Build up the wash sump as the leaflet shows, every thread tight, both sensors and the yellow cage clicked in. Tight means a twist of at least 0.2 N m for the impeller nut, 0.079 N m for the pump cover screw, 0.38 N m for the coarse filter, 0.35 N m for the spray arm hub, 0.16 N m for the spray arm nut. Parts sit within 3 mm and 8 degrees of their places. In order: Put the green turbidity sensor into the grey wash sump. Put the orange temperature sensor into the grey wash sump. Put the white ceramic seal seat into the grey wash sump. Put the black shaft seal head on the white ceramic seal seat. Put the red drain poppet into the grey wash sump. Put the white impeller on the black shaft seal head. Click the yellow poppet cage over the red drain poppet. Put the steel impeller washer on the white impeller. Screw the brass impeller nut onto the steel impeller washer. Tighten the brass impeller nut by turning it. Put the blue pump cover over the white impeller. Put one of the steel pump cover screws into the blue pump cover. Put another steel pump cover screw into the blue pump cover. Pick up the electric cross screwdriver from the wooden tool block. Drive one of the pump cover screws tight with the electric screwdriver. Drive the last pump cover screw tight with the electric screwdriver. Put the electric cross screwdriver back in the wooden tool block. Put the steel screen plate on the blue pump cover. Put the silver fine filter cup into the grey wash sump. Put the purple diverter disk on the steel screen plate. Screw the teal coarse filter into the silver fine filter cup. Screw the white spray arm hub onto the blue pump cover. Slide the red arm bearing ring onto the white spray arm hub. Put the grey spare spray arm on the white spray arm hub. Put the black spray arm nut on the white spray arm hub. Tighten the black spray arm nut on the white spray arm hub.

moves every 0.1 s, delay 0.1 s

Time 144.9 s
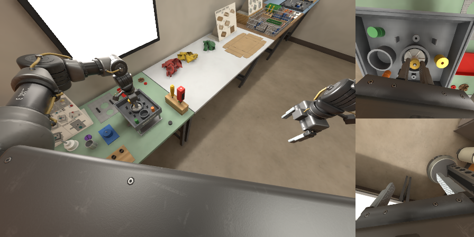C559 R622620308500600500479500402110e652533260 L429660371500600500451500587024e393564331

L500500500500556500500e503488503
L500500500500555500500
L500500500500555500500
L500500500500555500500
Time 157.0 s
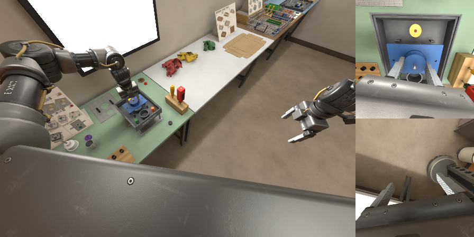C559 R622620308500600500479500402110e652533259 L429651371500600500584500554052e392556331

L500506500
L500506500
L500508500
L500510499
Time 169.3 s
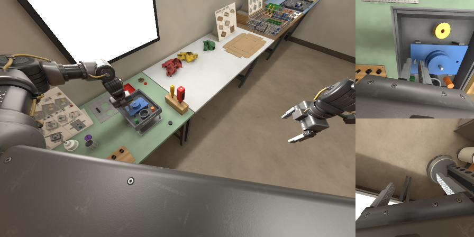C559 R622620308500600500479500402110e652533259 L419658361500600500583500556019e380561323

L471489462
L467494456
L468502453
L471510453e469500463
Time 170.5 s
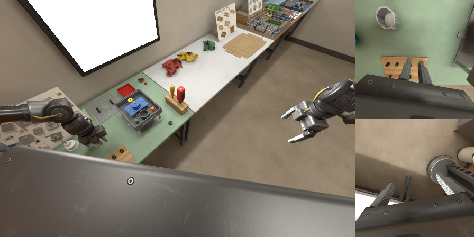C559 R622620308500600500479500402110e653533260 L391668307500600500583500556019e349561283

L497521450
L499520455
L500521471
L500521488
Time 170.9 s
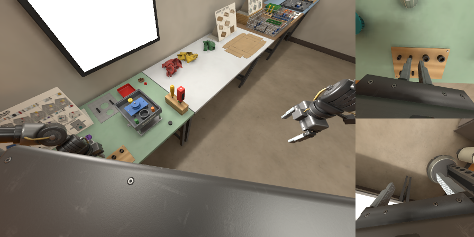C559 R622620308500600500479500402110e652533260 L390676289500600500583500556019e346562275

L500515498
L500508501
hold
hold
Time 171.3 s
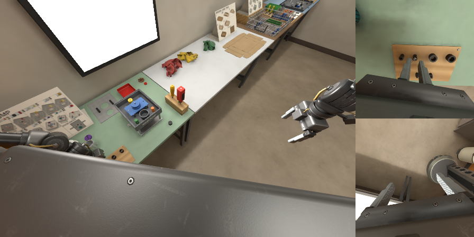C559 R622620308500600500479500402110e652533259 L390683283500600500583500556019e347566276

hold
hold
hold
hold
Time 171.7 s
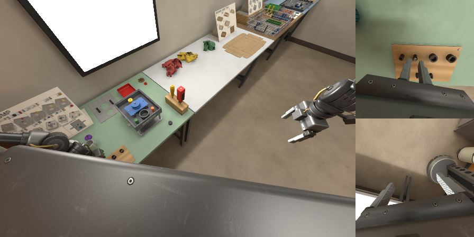C559 R622620308500600500479500402110e652533260 L390683284500600500583500556019e347566276

hold
hold
L500509500e504505508
L500517501
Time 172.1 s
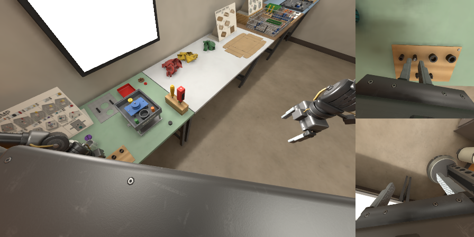C559 R622620308500600500479500402110e652533260 L390683284500600500583500556019e347566276

L500514501
hold
hold
hold
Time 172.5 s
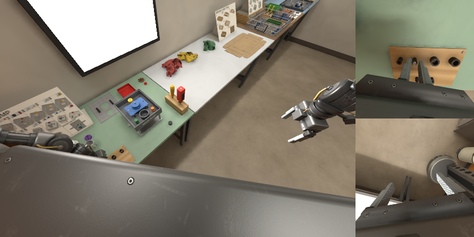C559 R622620308500600500479500402110e652533259 L390688284500600500583500556019e349569279

hold
hold
L500500500500500500481
hold
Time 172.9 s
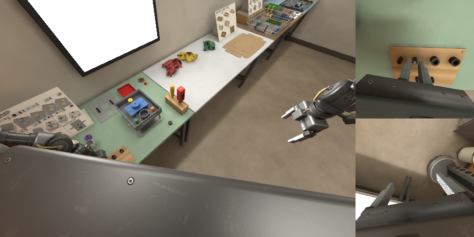C559 R622620308500600500479500402110e652533260 L390688284500600500583500556019e348569279

hold
hold
hold
hold
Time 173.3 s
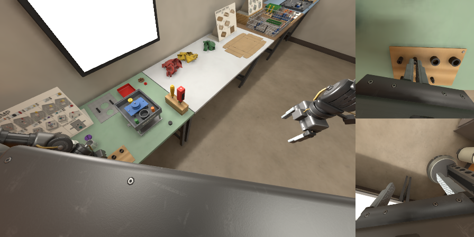C559 R622620308500600500479500402110e652533260 L390688284500600500583500556007e348569279

L501487501
L502474503
L507468513
L513468525
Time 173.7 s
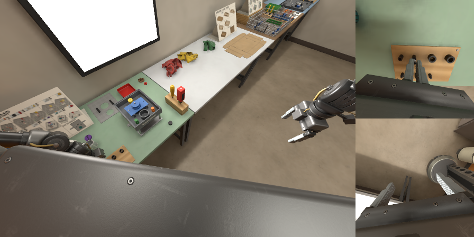C559 R622620308500600500479500402110e652533259 L390681285500600500583500556007e347566277

L518467535
L520466539
L520465541
L520465541e514491533
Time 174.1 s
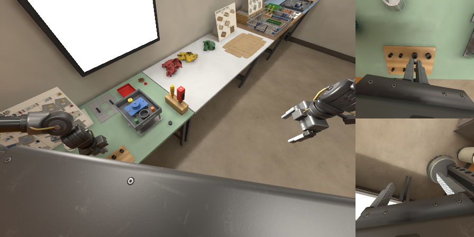C559 R622620308500600500479500402110e652533259 L397668298500600501583500556007e348562281

L521465541e515488535
L522467542
L523473545
L524480547
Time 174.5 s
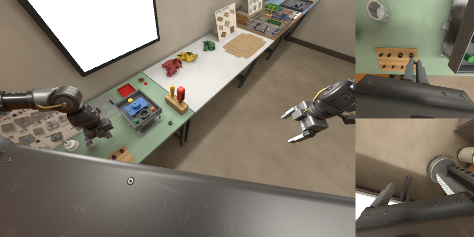C559 R622621308500600500479500402110e652533260 L406654315500600500583500556007e354558295

L525487549
L525493549e529493537
L526495551
L526495551
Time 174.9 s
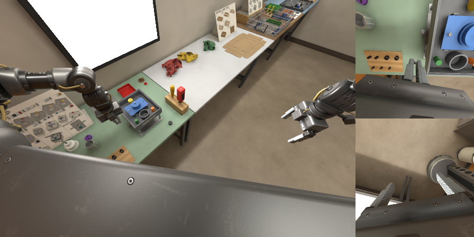C559 R622621308500600500479500402110e652533259 L415650333500600500583500556007e365556310

L526495550
L525496549
L526496551
L525496550
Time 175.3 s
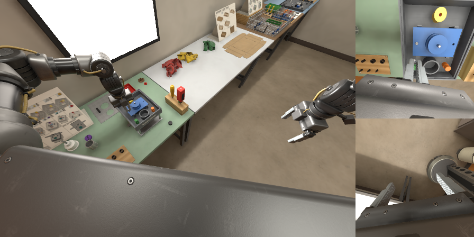C559 R622621308500600500479500402110e652533260 L426648356500600500583500556007e379555323

L525496550
L524498548
L520506540
L514516528
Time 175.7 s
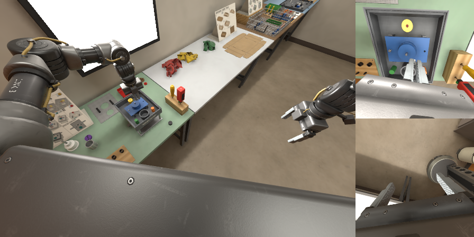C559 R622621308500600500479500402110e652533260 L436646374500600499583500556007e397555333

L507522515
L502523505
L499517500e505507502
L499510499
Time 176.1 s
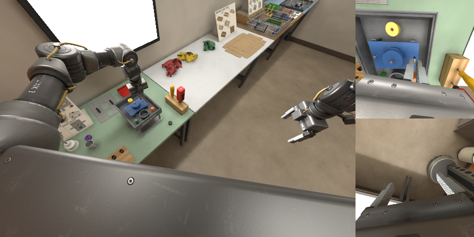C559 R622621308500600500479500402110e652533259 L440655382500600500583500556007e407560337

hold
hold
hold
hold
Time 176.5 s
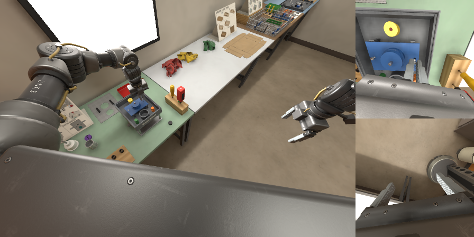C559 R622620308500600500479500402110e652533259 L440656382500600500583500556007e408560337

hold
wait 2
L500502500
L499505500
L499506500
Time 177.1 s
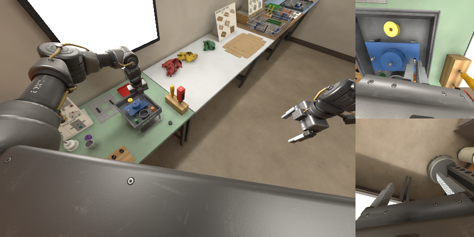C559 R622620308500600500479500402110e652533260 L439657382500600500583500556007e408560337

L499506500
L500506500
L500506499
L501504499
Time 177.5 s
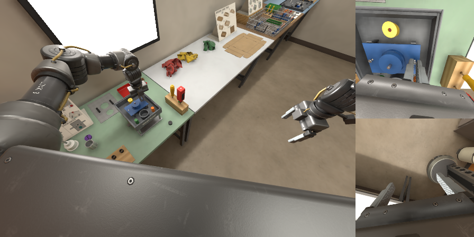C559 R622620308500600500479500402110e652533259 L439659382500600500583500556007e408562337

L500502499
hold
hold
L500501499499500500510
L500501499499500500507
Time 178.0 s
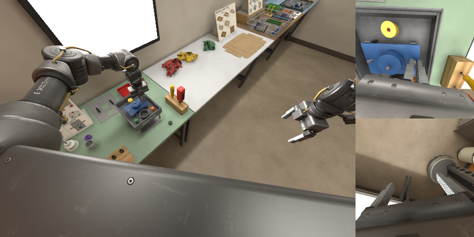C559 R622620308500600500479500402110e652533260 L439660382500600500583500556007e408562337

hold
hold
L500500500
hold
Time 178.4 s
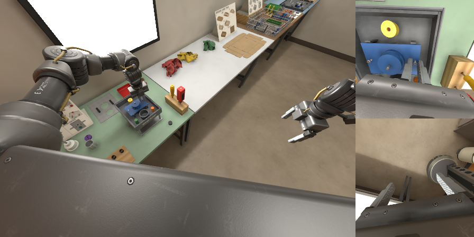C559 R622620308500600500479500402110e652533260 L439660381500600500583500556014e409563337

L500498500
L500493500
L500483500
L499470500
L499462500
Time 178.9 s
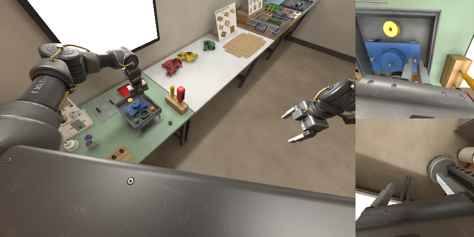C559 R622620308500600500479500402110e652533259 L439657381500600500583500556014e408561337

L500464500
L501475499e498481501
L500488500e500488501
hold
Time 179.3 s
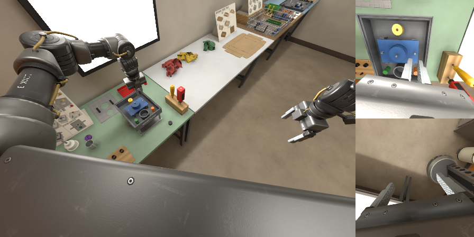C559 R622621308500600500479500402110e652534260 L439643382500600500583500556014e405553337

hold
hold
hold
B500500507
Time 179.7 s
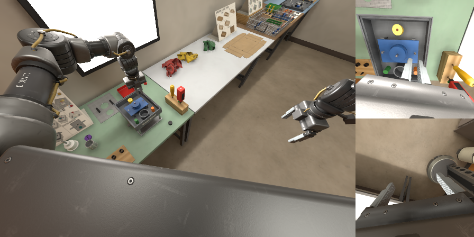C559 R622620308500600500479500402110e652533259 L439643382500600500583500556014e405551337

B500500519
R499500501 L498501500 B500500532
L497501500 B500500544
B500500555
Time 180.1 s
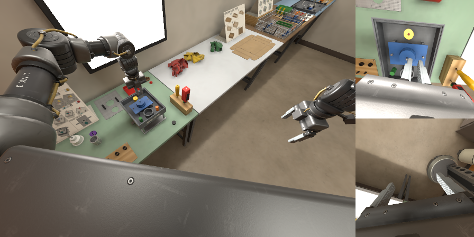C559 R621621308500600500479500402110e652533257 L439643382500600500583501556014e407551339

R497499501 L497500500 B500500563
L498500499 B500500569
B500500572
B500500575
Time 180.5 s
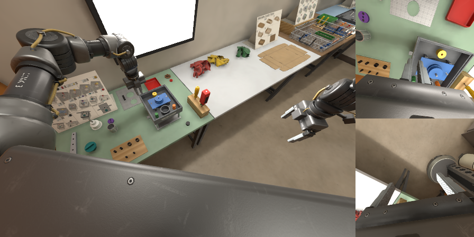C559 R621620308500600500479500402110e653533255 L439643381500600500583500556014e408551339

B500500574
B500500571
B499500564
B499500557
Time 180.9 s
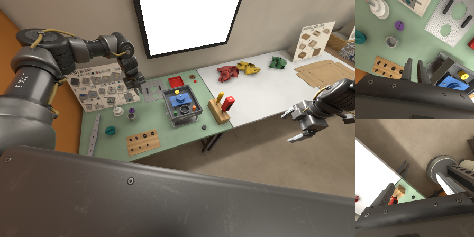C559 R621620308500600500479500402110e653533256 L439643381500600500583500556014e408551339

B500500547
B500500536
R502500499 L502500500 B500500523
L502500501 B501500510
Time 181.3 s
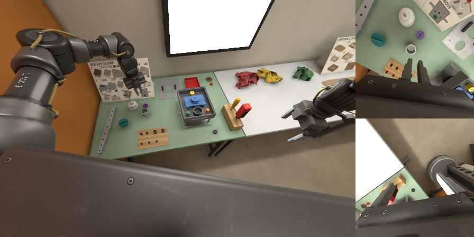C559 R621620308500600500479500402110e653533259 L439643381500600500583500556014e406551337

R502500498 L503499501 B508500501
B521500499
B535500498
B546500498
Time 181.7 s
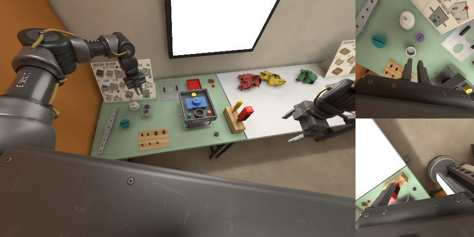C559 R622620308500600501479501402110e652533260 L439642383500600500583500556014e405551338

B551500498
B548500498
B539500498
B525500499
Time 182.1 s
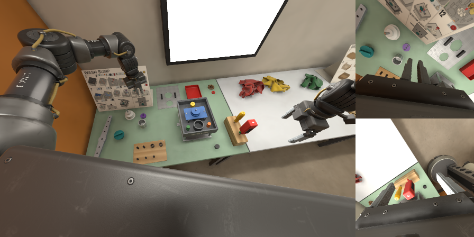C559 R622620307500600499479499402110e652533257 L439643381500600499583501556014e405551335

B511500498
B502500492
B499500482
R500499497 B499500468
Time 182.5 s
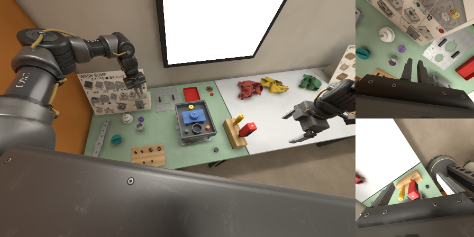C559 R622620307500600500479500402110e652533260 L439643381500600500583500556014e405551336

L503502502 B499500455
B500500445
R503501501 L503500502500501500500 B501500436
L501498499 B500500429
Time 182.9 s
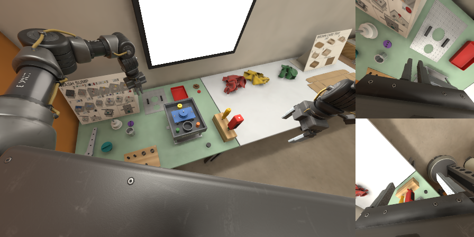C559 R622620307500600499479500402110e653533259 L440643381500600499583500556014e406551336

B499500426
R500499496 B500500425
L500500499 B500500427
B500500432
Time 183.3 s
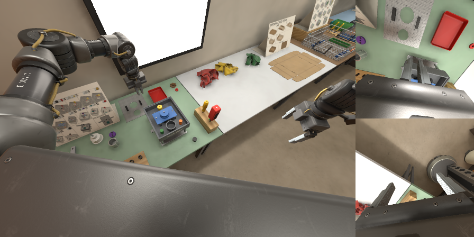C559 R622620307500600500479500402110e651533264 L440642382500600500583500555014e402551335

R499500502 B500500438
B501500448
B500500457
R498499500 L498500499 B500500470
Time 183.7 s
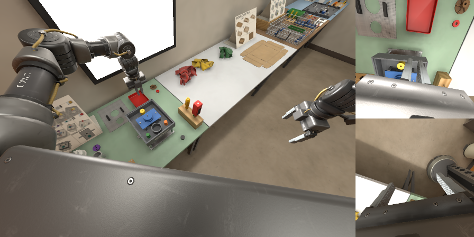C559 R622620307500600500479500402110e651533261 L440643382500600500583500555014e403551335

L497500500 B500500483
R497500502 L496500500500499500500
L497501501
hold
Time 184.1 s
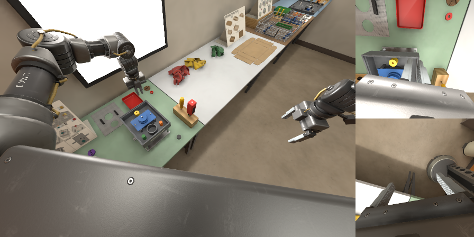C559 R621620308500600500479500402110e652533259 L439643381500600500583500556014e405551337

hold
L501499499
hold
hold
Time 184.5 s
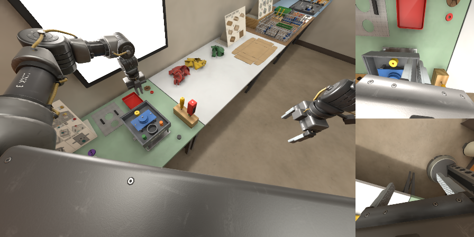C559 R621620308500600500479500402110e652533260 L439643382500600500583500556014e405551337

hold
L513498497500499500539e508492504
L529494492500498500500e515490506
L544491488500498500500e522492507
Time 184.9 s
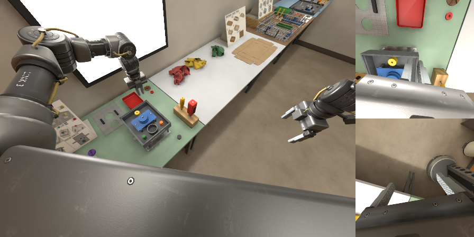C559 R622620308500600500479500402110e653533259 L443642381500600500583500557014e407550337

L551490487500497500500e527492508
L553491486500497500500e534489507
L553490486500497500500
L553491486500497500500
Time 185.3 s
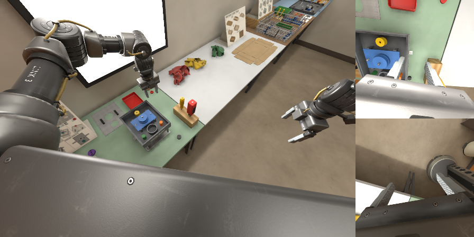C559 R621620308500600500479500402110e652533260 L460639376500600500580500559053e417546340

L553490487500497500500e540490504
L552490486500497500500e542488502
L553490486500497500500e543491500
L553491486500497500500
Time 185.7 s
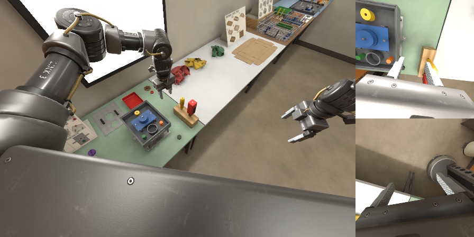C559 R621620308500600500479500402110e652533259 L482635371500600500578500563053e434542341

L553491486500497499500
L552490486499497499500e546492493
L552491486499497500500e549490490
L550491487500497500500e548494488
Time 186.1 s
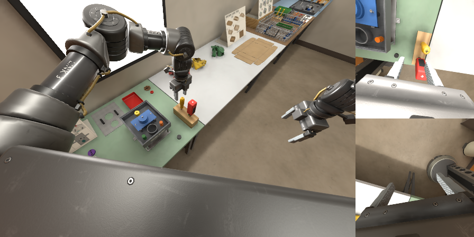C559 R621620308500600500479500402110e652533259 L506631364500600500575500567053e452541340

L545495487e541500488
L529505492501499500500
L512514497
L501514500
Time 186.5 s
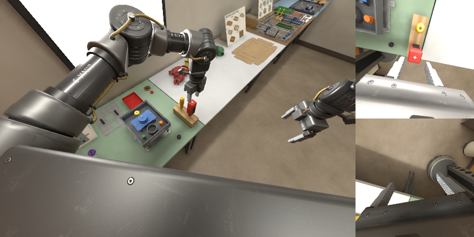C559 R621621308500600500479500402110e652533260 L521631360500600500573500569053e468540336

L498508501
hold
L500501500
hold
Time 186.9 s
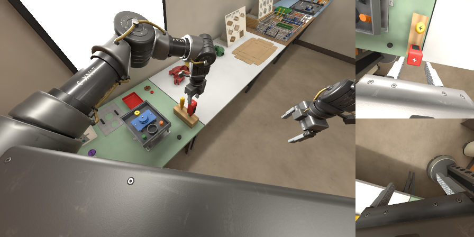C559 R622620308500600500479500402110e653533259 L522634360500600500573500569053e470543335

hold
hold
L499500500
hold
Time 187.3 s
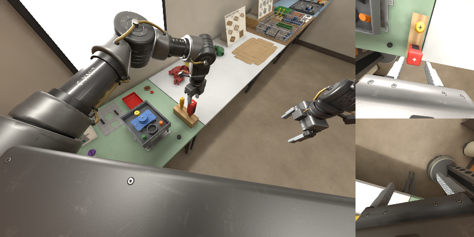C559 R621620308500600500479500402110e652533259 L522634360500600500573500569053e470543335

hold
hold
L500509499
L499518499499499500500
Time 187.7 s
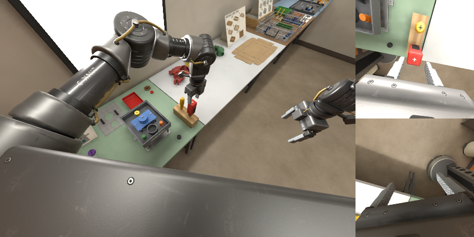C559 R621620308500600500479500402110e652533260 L522634360500600500573500569053e470543335

L498524499
L499523500
L500523500
L500522500
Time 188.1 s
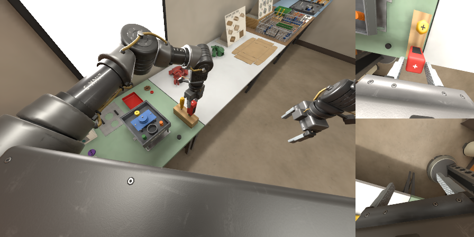C559 R621620308500600500479500402110e652533259 L521643360500600499572500569053e471549335

L500520499
L500517499
L500510500
L499504501
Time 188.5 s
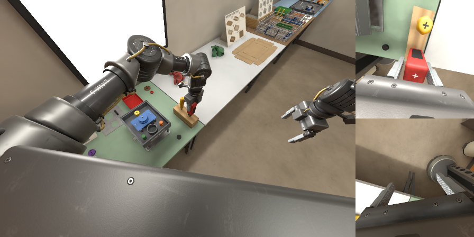C559 R621620308500600500479500402110e652533260 L521651360500600499572500569053e472555334

hold
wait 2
L500500499500500500460
L500500499500500500460
L500500500500500500460
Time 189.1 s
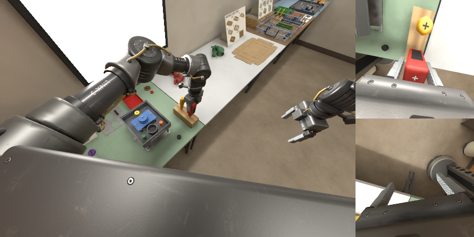C559 R621620308500600500479500402110e652533260 L521652360500600500572500569052e472556334

L500500500500500500460
L500500500500500500490
L500500500500500500490
L499500500500500500490
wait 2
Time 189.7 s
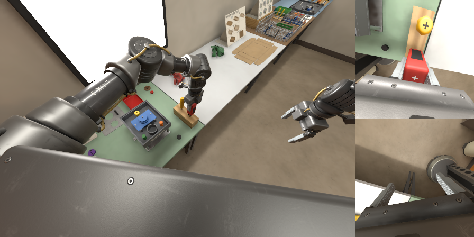C559 R621620308500600500479500402110e652533260 L521652360500600499572500569042e472556334

hold
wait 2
L500491500
L500482500
L500472500
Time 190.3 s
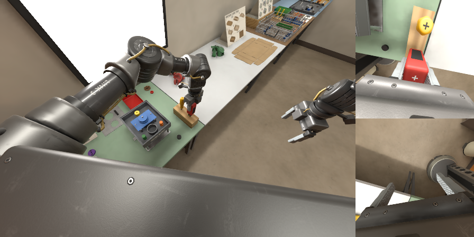C559 R621620308500600500479500402110e652533260 L521652360500600499572500569042e472555334

L500467500
L500464500
L498465500e493473502
L487467498e481472505
